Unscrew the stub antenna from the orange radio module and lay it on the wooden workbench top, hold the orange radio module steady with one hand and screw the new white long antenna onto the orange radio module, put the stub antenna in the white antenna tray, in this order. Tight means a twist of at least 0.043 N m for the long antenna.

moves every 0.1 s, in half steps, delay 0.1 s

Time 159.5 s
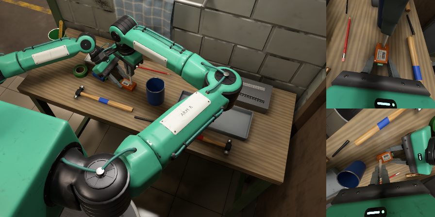C558 R468704419499600500431500572007e541649359 L461724423560573468453500411039e340692407

R499498498500598500500
R499498498500600500500
R499498498499600498500e495504504
R499498498499600498500
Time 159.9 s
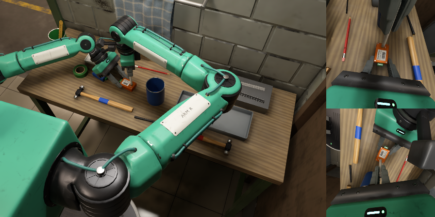C558 R468704419499600500498500600007e540651359 L461724423560573468454500411039e340692407

R499498498500600500500
R499498498500600500500
R500498500499600498500
R500498500499598498500
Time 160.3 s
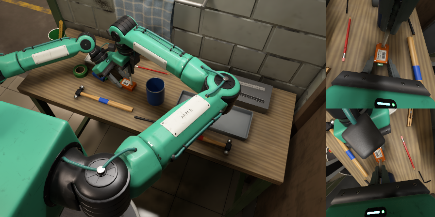C558 R468704419499600500567501574007e540653358 L461724423560573468454499411039e340692407

R499500498502598499500e496510501
R499498498502590499500
R500498500500558500500
R500498500500528500500
